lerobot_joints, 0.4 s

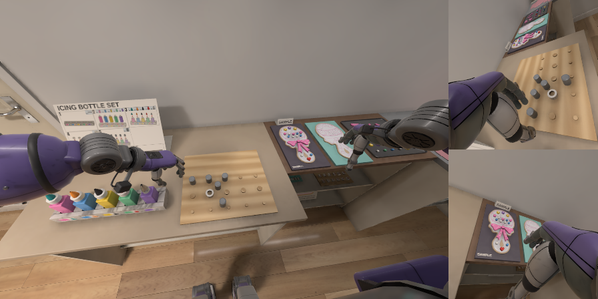R joints 110 104 -111 127 50 -64 62, 332 -450 1061, 0 0 -100, 88 -48 0, 96, tips 15 -12 123, 21 106 124, 4 106 125, -13 107 122. L joints 90 60 -106 121 68 -36 10, 371 123 987, -1 1 -100, -54 84 1, 42, tips 16 -18 125, 24 -75 126, 6 -76 126, -10 -40 66. Torso joints 536. Base. Camera 85 -12 1429, 65 -10 -75, -15 -99 0
{"right_j1.pos": 110.1, "right_j2.pos": 104.2, "right_j3.pos": -110.9, "right_j4.pos": 127.0, "right_j5.pos": 50.2, "right_j6.pos": -63.8, "right_j7.pos": 61.6, "right_grip.pos": 100, "right_thumb_x.pos": 15.0, "right_thumb_y.pos": -12.1, "right_thumb_z.pos": 123.1, "right_index_x.pos": 21.1, "right_index_y.pos": 105.7, "right_index_z.pos": 124.2, "right_middle_x.pos": 4.0, "right_middle_y.pos": 106.3, "right_middle_z.pos": 125.3, "right_ring_x.pos": -12.5, "right_ring_y.pos": 106.7, "right_ring_z.pos": 121.6, "left_j1.pos": 90.5, "left_j2.pos": 60.2, "left_j3.pos": -106.4, "left_j4.pos": 121.1, "left_j5.pos": 67.9, "left_j6.pos": -36.5, "left_j7.pos": 10.2, "left_grip.pos": 44, "left_thumb_x.pos": 15.5, "left_thumb_y.pos": -18.2, "left_thumb_z.pos": 124.6, "left_index_x.pos": 23.5, "left_index_y.pos": -75.4, "left_index_z.pos": 125.5, "left_middle_x.pos": 5.9, "left_middle_y.pos": -75.7, "left_middle_z.pos": 125.6, "left_ring_x.pos": -10.1, "left_ring_y.pos": -39.9, "left_ring_z.pos": 66.0, "t1.pos": 536.4, "forward.pos": 0.0, "left.pos": 0.0, "turn_left.pos": 0.0}

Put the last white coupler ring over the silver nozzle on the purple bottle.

{"right_j1.pos": 110.2, "right_j2.pos": 104.3, "right_j3.pos": -110.9, "right_j4.pos": 127.0, "right_j5.pos": 50.3, "right_j6.pos": -63.8, "right_j7.pos": 61.5, "right_grip.pos": 100, "right_thumb_x.pos": 14.9, "right_thumb_y.pos": -12.0, "right_thumb_z.pos": 123.1, "right_index_x.pos": 21.1, "right_index_y.pos": 105.6, "right_index_z.pos": 124.3, "right_middle_x.pos": 3.9, "right_middle_y.pos": 106.3, "right_middle_z.pos": 125.3, "right_ring_x.pos": -12.6, "right_ring_y.pos": 106.7, "right_ring_z.pos": 121.6, "left_j1.pos": 76.3, "left_j2.pos": 47.6, "left_j3.pos": -96.2, "left_j4.pos": 128.0, "left_j5.pos": 30.2, "left_j6.pos": -65.6, "left_j7.pos": 69.2, "left_grip.pos": 44, "left_thumb_x.pos": 16.0, "left_thumb_y.pos": -18.1, "left_thumb_z.pos": 124.6, "left_index_x.pos": 23.5, "left_index_y.pos": -76.2, "left_index_z.pos": 125.5, "left_middle_x.pos": 5.9, "left_middle_y.pos": -75.7, "left_middle_z.pos": 125.5, "left_ring_x.pos": -10.1, "left_ring_y.pos": -39.9, "left_ring_z.pos": 66.1, "t1.pos": 536.3, "forward.pos": 0.0, "left.pos": 0.0, "turn_left.pos": 0.0}
